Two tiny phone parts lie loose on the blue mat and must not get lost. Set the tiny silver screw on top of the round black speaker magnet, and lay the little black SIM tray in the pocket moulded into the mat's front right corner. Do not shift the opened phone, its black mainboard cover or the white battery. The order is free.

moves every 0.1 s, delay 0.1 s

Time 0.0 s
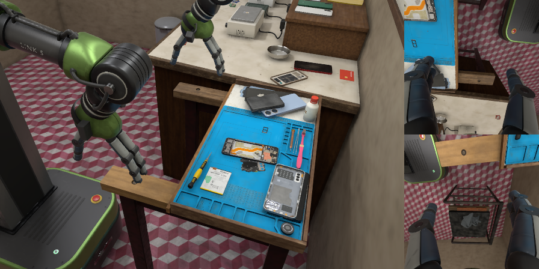C540 R458617366500600500594500467126t500425646i512574647m488574647e397530381 L503609460500600500406500533126t500575645i512426647m488426647e443522480

R499499500 L498499500
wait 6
L499499501
hold
Rt500501500i500499500m500499500
R500499501500497499500t500509500i500491500m500491500 L501498500500502499500
R504500502500493499500t500512500i500488500m500488500 L504499500500506498500
R507500505500486499500t500511500i500489500m500489500 L507498501500511499500
R509500507500479500500t500510499i500490499m500490499 L508497502500515500500
R511500510500472500500t500511500i500489500m500489500 L510496504500520501500
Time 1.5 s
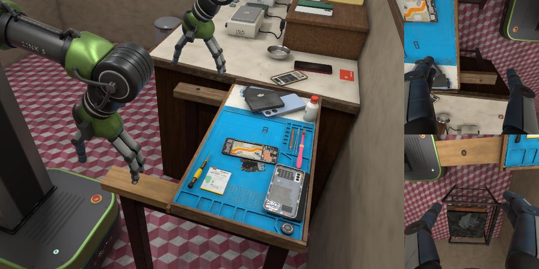C540 R460617367501600500597500475106t500438646i512561647m488561647e399528382 L505608460501600500408501540126t500575645i512426647m488426647e444520479

R514500512500466501500t500511500i500489500m500489500 L513496505500526501500
R517500513500461500500t500512500i500488500m500488500 L516495505500531500500
R519500514500458500500t500511497i500489496m500489496 L517495505500534500500
R519501514500457500500t500511492i500489491m500489491 L518494505500536500500
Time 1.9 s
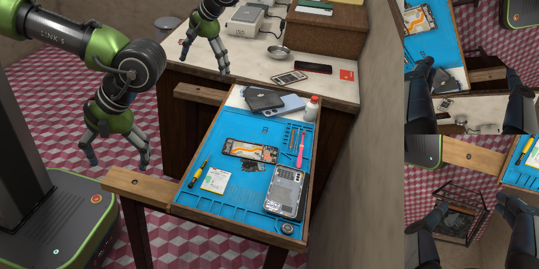C540 R464617369500600500600500505083t500449646i512549647m488549647e403525384 L509608461500600499420500559126t500575645i512426647m488426647e448516477

R519501514499456500500t500513486i500487485m500487485 L518493506501537500500
R519500514499456500500t500512487i500488488m500488488 L518493506501537500500
R519500514500456500500t500511491i500489492m500489492 L518493506501537499500
R519500514500456500500t500510496i500490497m500490497 L519494505500536499500
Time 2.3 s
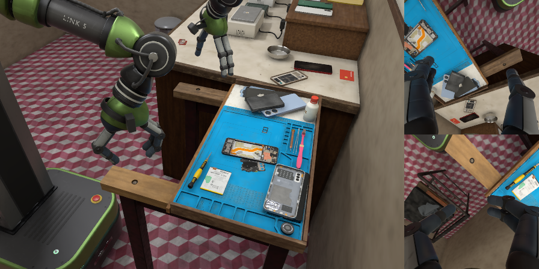C540 R470618374500600500587500549050t500465633i512532633m488532633e409521389 L515606463499600500448500586126t500575645i512426647m488426647e451513475

R518501514500456500500t500509499i500490499m500490499 L520495505500536499500
R519501514500456499500t500507500i500495500m500495500 L521496505500537500500
R519501514500457499500t500505498i500497499m500497499 L522496505501537500500
R519501513500457499500t500504500i500496500m500496500 L522497504501537499500
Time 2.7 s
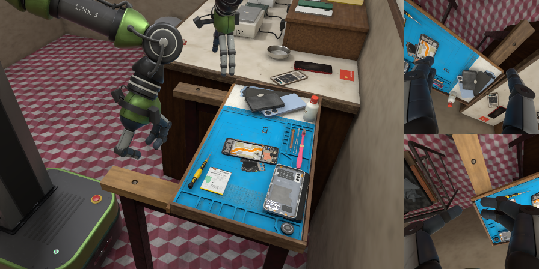C540 R478619379499600501550500587027t500477630i512522631m488522631e411520395 L523605465499600499490500599126t500575645i512426647m488426647e451512474

R519500514500457499500t500505500i500495500m500495500 L523497504500536499500
R519500513500456499500t500502500i500498500m500498500 L522497504500536499500
R519500514500456499500t500507497i500495498m500495498 L522496505500536499500
R519501514500456499500t500501500i500499500m500499500 L521495505500537499500
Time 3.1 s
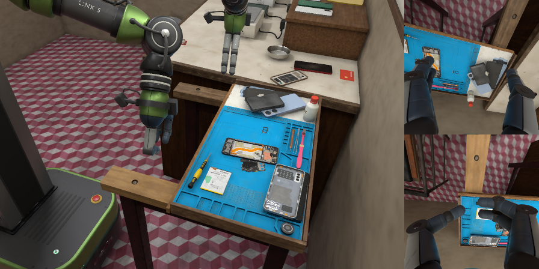C540 R484619383499600501506499600019t500481629i512518630m488518630e409522397 L531605466499600500529500596126t500575645i512426647m488426647e451512475

R519501513500456499500t500505498i500496499m500496499 L521495505500537499500
R519501513500457499500t500499501i500501501m500501501 L521495504500537499500
R519501513500457499500t500498501i500500501m500500501 L521495505500537499500
R519501513500457499500i500501501m500501501 L520495505500536499500
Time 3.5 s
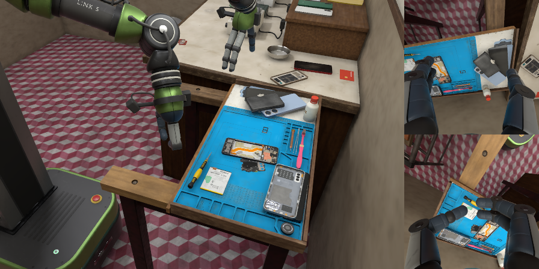C540 R490620387499600501465499594013t500485628i512515630m488515630e408523398 L537604467499600500560501580126t500575645i512426647m488426647e450514477

R519501513500457499500 L520496505500535499500
R518501512500459499500 L518495504500532499500
R516500511500463499500 L516496504500528499500
R513500508500470499500 L512496503500522499500
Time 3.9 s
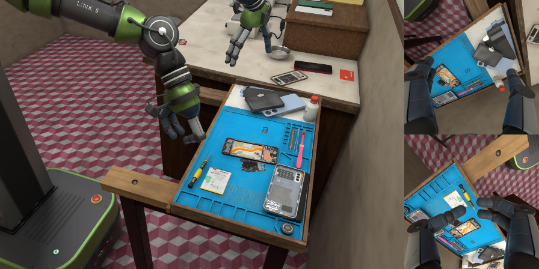C540 R497621391499600500423499564017t500482629i512516631m488516631e408522398 L544603469499600500587500549126t500575645i512426647m488426647e452514481

R510499506500477499500 L509496502500517499500
R506499504500484499500 L506496502499512499500
hold
R499498501501496499500
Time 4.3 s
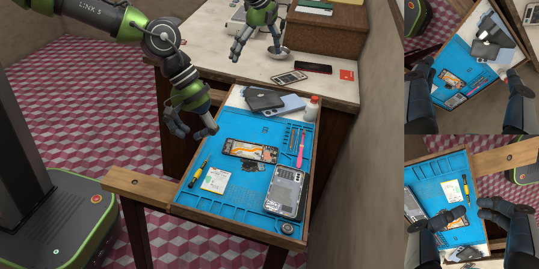C540 R500621393499600499410499545017t500482629i512516631m488516631e410520398 L548602469500600500594500533126t500575645i512426647m488426647e453512482

L497498500500501500500
hold
R498498499
hold
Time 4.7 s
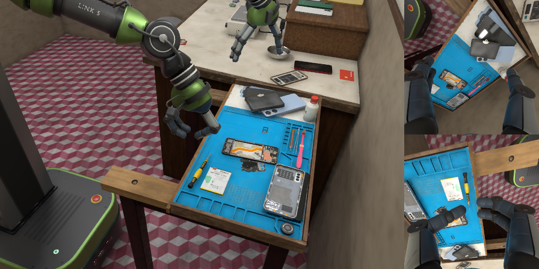C540 R501621394500600500409500541017t500482629i512516631m488516631e410521398 L548602469500600500595500530126t500575645i512426647m488426647e453512482

hold
hold
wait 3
Re500501500 Le503499499
Re498505500
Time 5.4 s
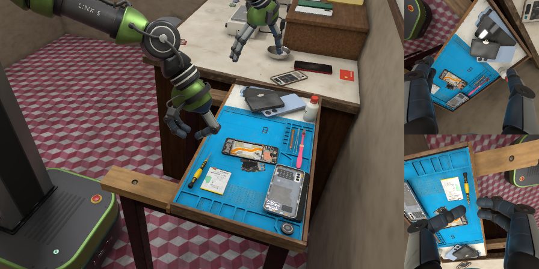C540 R501621394500600500409500541017t500482629i512516631m488516631e410521397 L548602469500600500595500530126t500575645i512426647m488426647e453512482

Re496509500
Re495511500 Le499508500
Re495513499 Le499510500
Re494515499 L498497499e498512500
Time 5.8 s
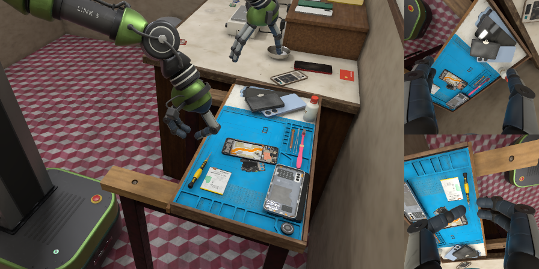C540 R501621394500600500409500541017t500482629i512516631m488516631e408524397 L548603469500600500595500530126t500575645i512426647m488426647e452515483

Re494517499 Le497515500
R498498500e493519499 Le497517501
Re493520499 Le497518501
Re493522499 Le497520501
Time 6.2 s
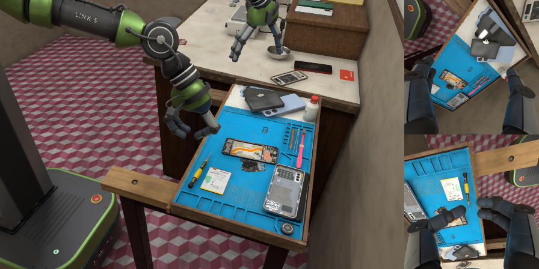C540 R501621394500600500409500541017t500482629i512516631m488516631e404531397 L548602469500600500595500530126t500575645i512426647m488426647e450522483

Re494523499 L498498500e497521501
Re494524499 Le498522501
Re495525499 Le498523501
Re495526499 Le499524500
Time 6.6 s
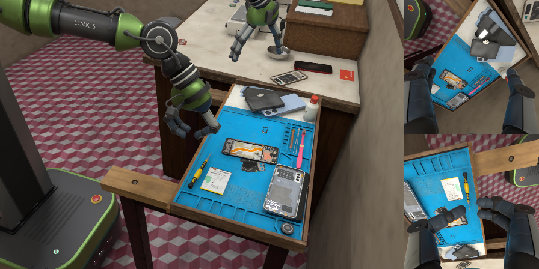C540 R501621394500600500409500541017t500482629i512516631m488516631e401539397 L548602469500600500595500530126t500575645i512426647m488426647e448530484

R499498499e496527499 Le499525500
Re496528499 Le500525500
Re497528499 Le500526500
Re498529500 Le501526500
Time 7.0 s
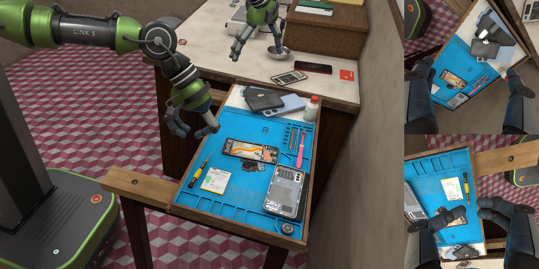C540 R501621394500600500409500541017t500482629i512516631m488516631e399548397 L548602469500600500595500530126t500575645i512426647m488426647e447539484

Re499529500 Le502526500
Re499529500 Le503526499
Re500529500 Le503526499
Re501529500 Le504526499
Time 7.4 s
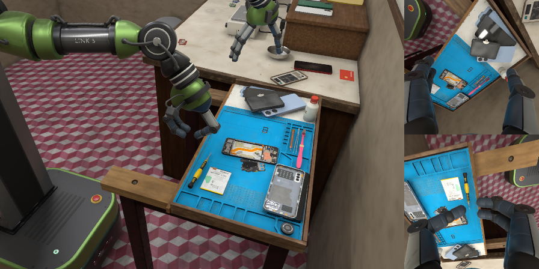C540 R501621393500600500409500541017t500482629i512516631m488516631e398558397 L548602469500600500595500530126t500575645i512426647m488426647e446548484

Re502529500 Le504525499
Re502528500 Le505525499
Re503527500 Le506524499
Re504527500 Le506523499
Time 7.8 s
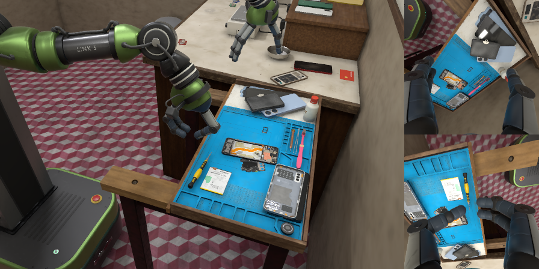C540 R501621393500600500409500541017t500482629i512516631m488516631e398567397 L548602469500600500595500530126t500575645i512426647m488426647e447556484

Re505526500 Le506523499
Re505526500 Le507522498
Re506525500 Le507522498
Re506525500 Le508521498
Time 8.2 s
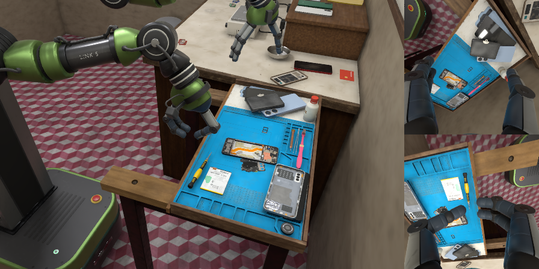C540 R501621393500600500409500541017t500482629i512516631m488516631e398576397 L548602469500600500595500530126t500575645i512426647m488426647e448564483

Re507524500 Le508521498
Re507524500 Le508520498
Re508523500 Le508520498
Re508523500 Le509519498
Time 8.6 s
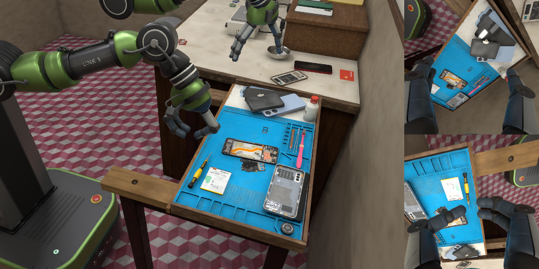C540 R501621393500600500409500541017t500482629i512516631m488516631e400584397 L548602469500600500595500530126t500575645i512426647m488426647e450571483

Re509523500 Le509519498
Re509523500 Le509519498
Re509523500 Le509519498
Re510522500 Le510518498
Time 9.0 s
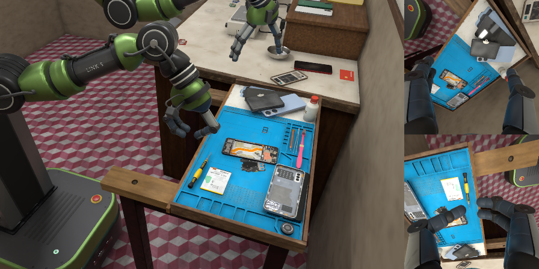C540 R501621393500600500409500541017t500482629i512516631m488516631e401589397 L548602469500600500595500530126t500575645i512426647m488426647e452576483

Re510522500 Le510517498
Re510521500 Le510517498
Re511521500 Le510517498
Re511521500 Le510516498
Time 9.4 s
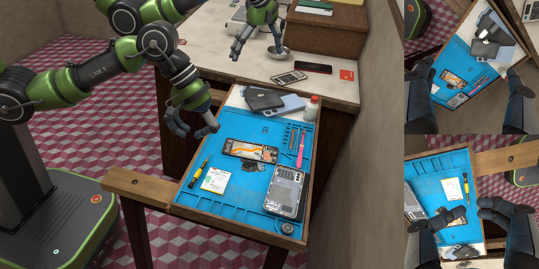C540 R501621393500600500409500541017t500482629i512516631m488516631e404596397 L548602469500600500595500530126t500575645i512426647m488426647e454582482

Re511520500 Le510516498
Re511520500 Le510515498
Re512519500 Le510515498
Re512519500 Le510515498
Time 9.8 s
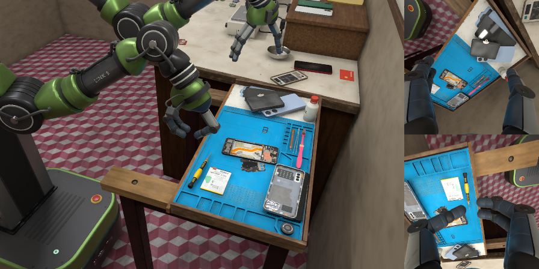C540 R501621393500600500409500541017t500482629i512516631m488516631e407603397 L548602469500600500595500530126t500575645i512426647m488426647e457587481

R498500500e512518500 Le510514498
Re511515500 Le509512498
Re510513500 Le508510498
Re509511500 L498499500e507508498
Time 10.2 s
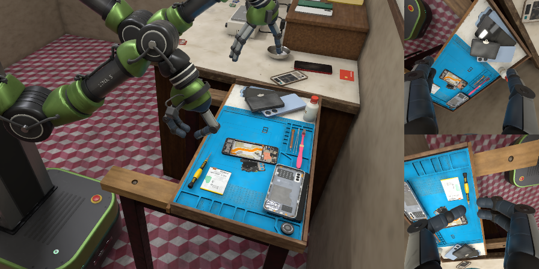C540 R501621394500600500409500541017t500482629i512516631m488516631e410609397 L548602469500600500595500530126t500575645i512426647m488426647e460592481

Re508510500 Le506508498
Re508509500 Le506507499
Re507508500 Le506506499
Re506507500 Le505505499
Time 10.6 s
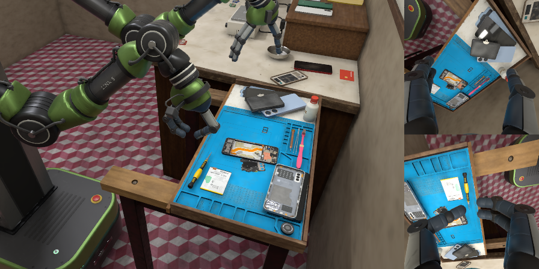C540 R500621394500600500409500541017t500482629i512516631m488516631e413613398 L548602469500600500595500530126t500575645i512426647m488426647e462596480

R499500499e506506500 L499500499e504504499
Re505505500 Le504503499
hold
Re504503500 Le503502499
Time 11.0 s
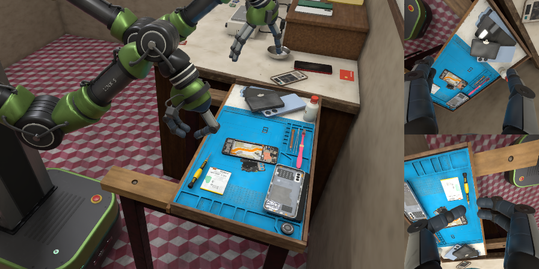C540 R500621394500600500409500541017t500482629i512516631m488516631e414615398 L548602469500600500595500530126t500575645i512426647m488426647e463597480

R499500500
hold
hold
hold
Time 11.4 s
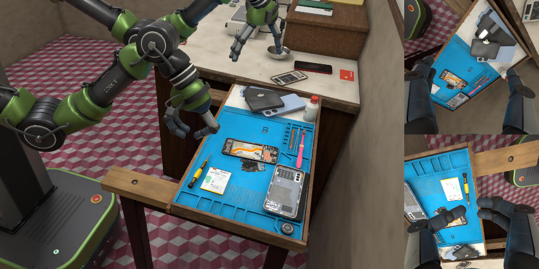C540 R500621394500600500409500541017t500482629i512516631m488516631e415616398 L548602469500600500595500530126t500575645i512426647m488426647e463598480

L498500500
R499505500e501504500 L498505500e501504500
R499513499e501513500 L499513500e501512500
R499523499e500522500 L499523500e500521500
R499531499e499528499 L499530500e500528500
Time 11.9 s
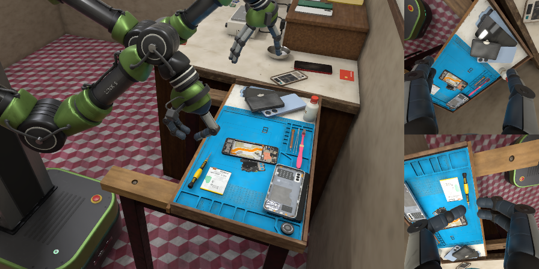C540 R500624394500600500409500541017t500482629i512516631m488516631e415619398 L548606469500600500595500530126t500575645i512426647m488426647e463601480

R499533500e499530500 L499532500e499530500
R499532500e499530500 L499531500e500530500
R499526500e502528500 L498525499e502527500
R498517500e503521500 L498517499e503519499
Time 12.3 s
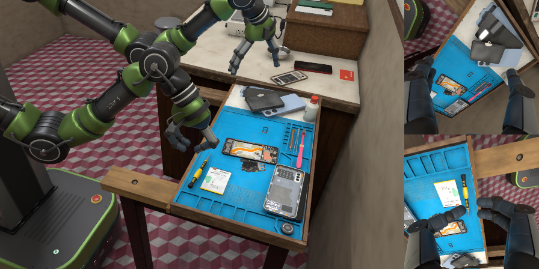C540 R501633394500600500409500541017t500482629i512516631m488516631e414626398 L548615469500600500595500530126t500575645i512426647m488426647e463608480

hold
L499502500
hold
hold
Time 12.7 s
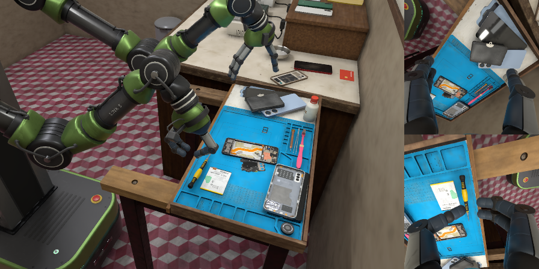C540 R500636394500600500409500541017t500482629i512516631m488516631e415631398 L548618469500600500595500530126t500575645i512426647m488426647e463613480

R499500499
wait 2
R501504499
R503509499
R506518499
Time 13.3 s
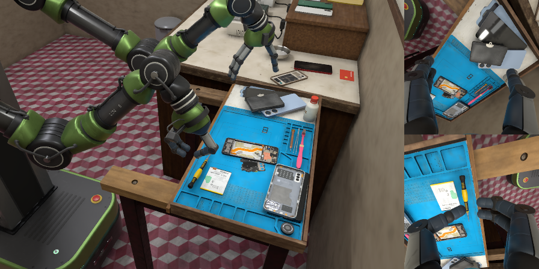C540 R501637393500600500409500541017t500482629i512516631m488516631e415632398 L548618469500600500595500530126t500575645i512426647m488426647e463613480

R509526499
R509528499
R508525499
R505516499
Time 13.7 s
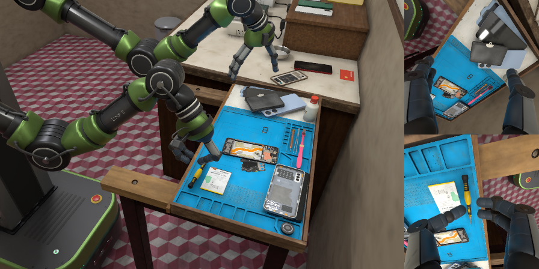C540 R504644393499600500409499541017t500482629i512516631m488516631e413633397 L548618469500600500595500530126t500575645i512426647m488426647e463613480

R502508499
hold
hold
R499500500
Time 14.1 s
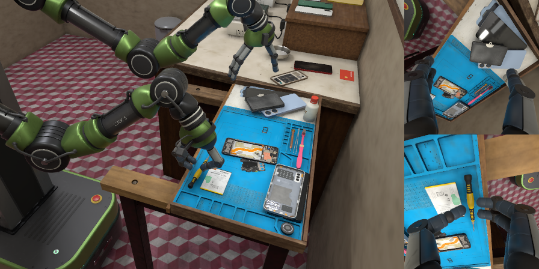C540 R505647393500600500409500541017t500482629i512516631m488516631e413633397 L548618469500600500595500530126t500575645i512426647m488426647e463613480

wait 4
R498498499
hold
hold
hold
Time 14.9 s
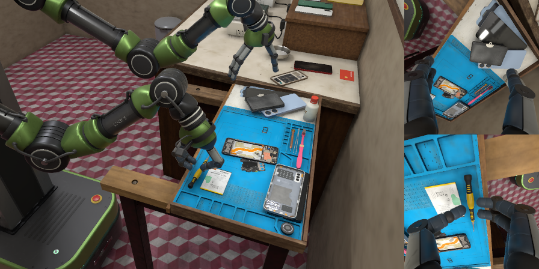C540 R504647393500600500409500541017t500482629i512516631m488516631e413633397 L548618469500600500595500530126t500575645i512426647m488426647e463613480

R499505500
R499511501499499500500
R499515501
R499516501
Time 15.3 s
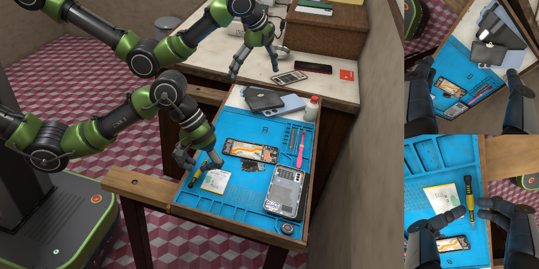C540 R504649393500600500409500541017t500482629i512516631m488516631e413634397 L548618469500600500595500530126t500575645i512426647m488426647e463613480

R499515500500500499500
R499514500
R499509499
hold
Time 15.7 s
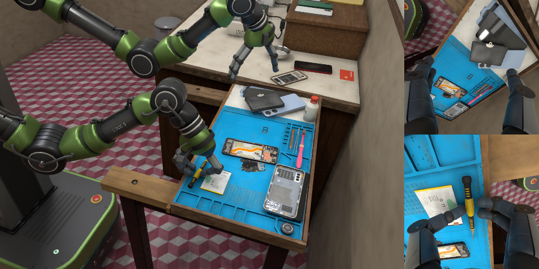C540 R505654393500600500409500541017t500482629i512516631m488516631e411636397 L548618469500600500595500530126t500575645i512426647m488426647e463613480

hold
hold
R499501500i500496500m500495500 L499499499
R499500500
R499499500i500496500
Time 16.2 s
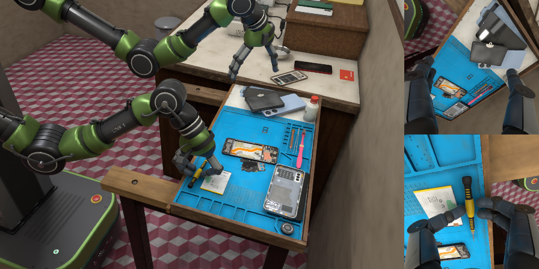C540 R505654393500600500409501541014t500482629i512514630m488514630e410636397 L548618469500600500595500530126t500575645i512426647m488426647e463613480

Ri500496501m500495501
Ri500496500m500495500
R499498500i500498500m500495500
R499493500t500502499m500499499
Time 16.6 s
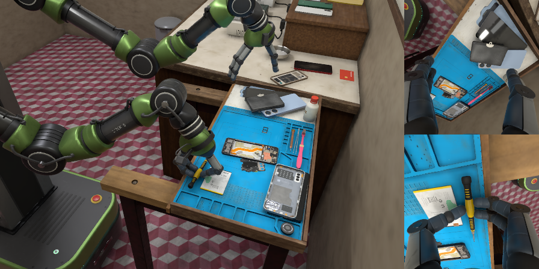C540 R505654393500600500409500541011t500482629i512511631m488510631e410636397 L548618469500600500595500530126t500575645i512426647m488426647e463613480

R499486500t500507497i500497498m500498498
R501475500499500500500t500510494i500494496m500495496
R504468502498499500500t500510494m500494495
R517468508494495498500t500509495i500493496m500492496
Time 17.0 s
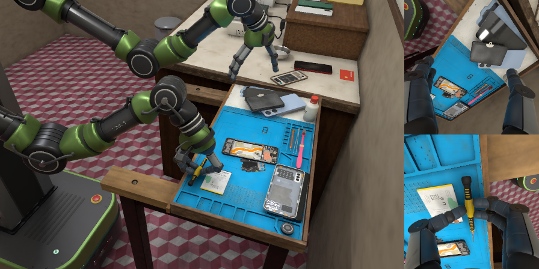C540 R505651393500600500409500541008t500484628i512510630m488509631e411635398 L548618469500600500595500530126t500575645i512426647m488426647e463613480

R530475515490491497500
R545483521486487494500
R553489525483485493500
R557493527482483491500
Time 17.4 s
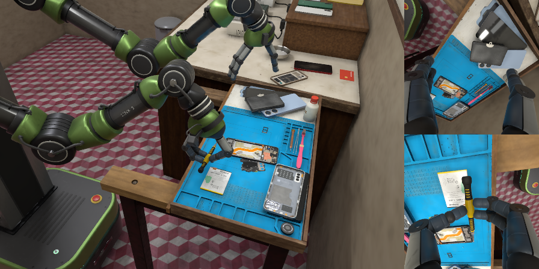C540 R514643398504599489405507532007t500485628i512510630m488509630e419626403 L548618469500600500595500530126t500575645i512426647m488426647e463613480

R556494528482482491500
R551498525484483491500
R543502521487486491500
R528509514491490493500
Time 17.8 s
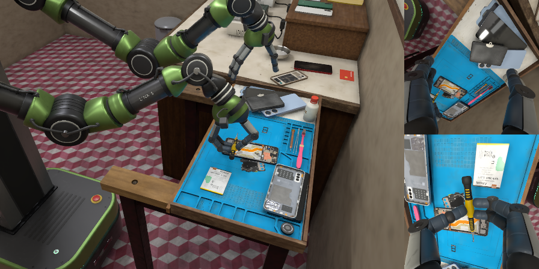C540 R532641405515595473403519512007t500485628i512510630m488509630e425617409 L548618469500600500595500530126t500575645i512426647m488426647e463613480

R515514507
R505513503
hold
hold
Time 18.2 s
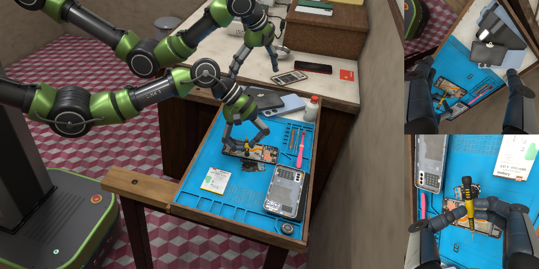C540 R538644408521592468403524505007t500485628i512510630m488509630e426616410 L548618469500600500595500530126t500575645i512426647m488426647e463613480

hold
hold
hold
R495501502
R492503505
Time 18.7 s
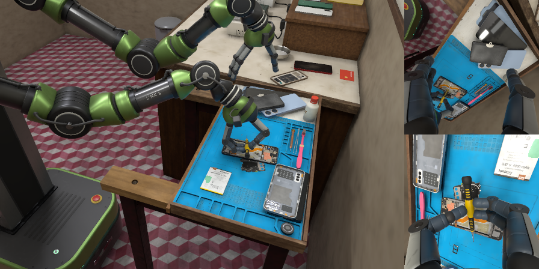C540 R538645408522592468403524504007t500485628i512510630m488509630e425616410 L548618469500600500595500530126t500575645i512426647m488426647e463613480

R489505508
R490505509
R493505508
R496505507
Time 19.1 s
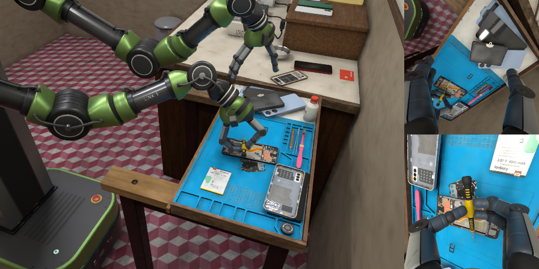C540 R535647411522592468403525504007t500485628i512510630m488509630e423619411 L548618469500600500595500530126t500575645i512426647m488426647e463613480

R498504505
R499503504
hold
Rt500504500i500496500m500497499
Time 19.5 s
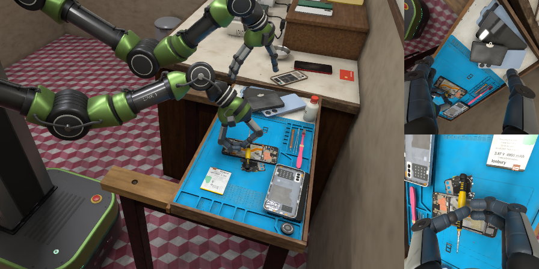C540 R535649412522592468403524504000t500491624i512505627m488503628e423619412 L548618469500600500595500530126t500575645i512426647m488426647e463613480

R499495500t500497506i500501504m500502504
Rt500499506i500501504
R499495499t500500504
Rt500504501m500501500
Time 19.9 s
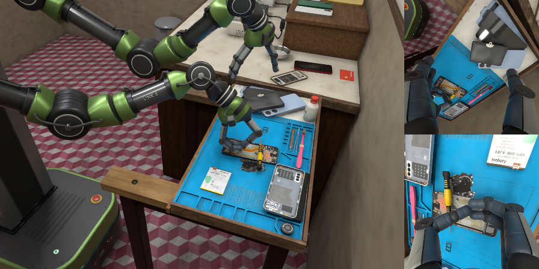C540 R535648412522592468403525504000t500491628i512504630m488503630e423619412 L548618469500600500595500530126t500575645i512426647m488426647e463613480

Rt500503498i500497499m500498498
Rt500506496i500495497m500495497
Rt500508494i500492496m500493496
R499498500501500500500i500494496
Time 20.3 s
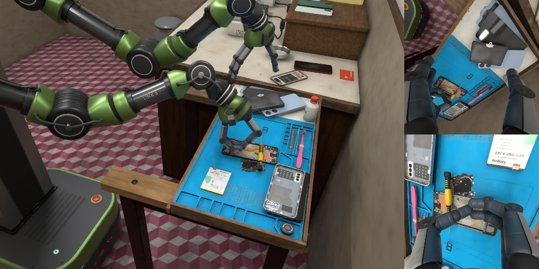C540 R535648412522592468403524504000t500494628i512503630m488503630e423619412 L548618469500600500595500530126t500575645i512426647m488426647e463613480

R500494498503501501500t500500498i500502499m500502499
R502489495505502502500t500491501i500511501m500511501
R506484490509504503500t500487502i500514501m500514501
R511483485512504504500i500512502m500512502
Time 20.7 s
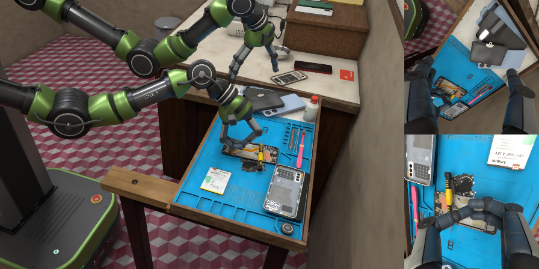C540 R536646412520593471403523506000t500491627i512507629m488507629e425617411 L548618469500600500595500530126t500575645i512426647m488426647e463613480

R518487478515505504500i500507501m500507501
R522494473516504504500
R524499471515504504500
R521503474513503503500
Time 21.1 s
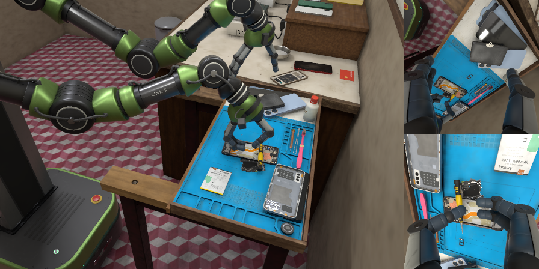C540 R541643406515598484402517514017t500482629i512516631m488516631e432606405 L548618469500600500595500530126t500575645i512426647m488426647e463613480

R513507482509502502500
R506510489
R501508495503501500500
hold
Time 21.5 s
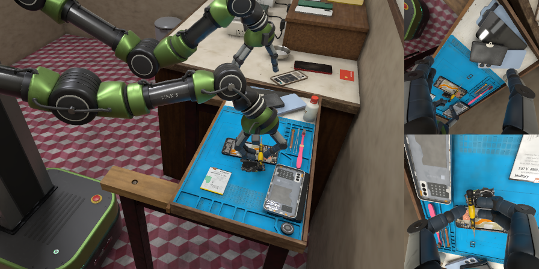C540 R546646401512599493402513517017t500482629i512516631m488517631e436598401 L548618469500600500595500530126t500575645i512426647m488426647e463613480

hold
hold
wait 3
R497499500
hold
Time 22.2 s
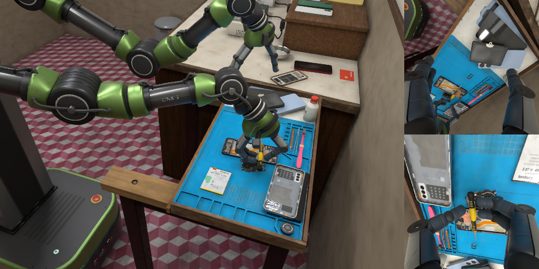C540 R546646400512599494403513518017t500482629i512516631m488517631e436598401 L548618469500600500595500530126t500575645i512426647m488426647e463613480

hold
hold
R498503499
R499508498
